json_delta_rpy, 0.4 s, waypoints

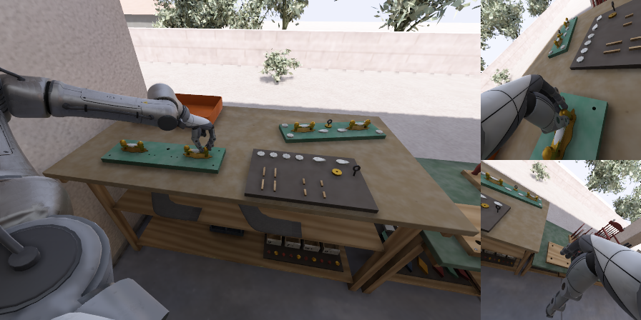R 501 -451 255, 0 0 -100, 100 0 0, 104, tips 9 -10 133, 25 112 135, 7 113 135, -11 113 131. L 581 453 65, -1 1 -100, -94 34 1, 12, tips 16 -36 134, 26 -65 135, 7 -64 136, -11 -46 60. Base. Head 29 39. Camera 128 43 482, 68 38 -63, 49 -87 0

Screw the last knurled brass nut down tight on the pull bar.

{"right": {"position": {"x": 0.2, "y": -0.4, "z": -0.2}}, "left": {"position": {"x": 0.6, "y": -0.3, "z": 0.1}, "rotation": {"roll": -0.4, "pitch": -0.2, "yaw": -35.8}, "grip": 0.00, "thumb": {"thumb_x": 0.9, "thumb_y": -14.7, "thumb_z": -4.4}, "index": {"index_x": -1.3, "index_y": 6.5, "index_z": -2.0}, "middle": {"middle_x": -0.4, "middle_y": 6.7, "middle_z": -2.6}, "ring": {"ring_x": 0.0, "ring_y": 0.3, "ring_z": 0.3}}, "base": {"forward": -0.1, "left": 0.0, "turn_left": 0.0}, "head": {"pan": -0.2, "tilt": 0.0}}
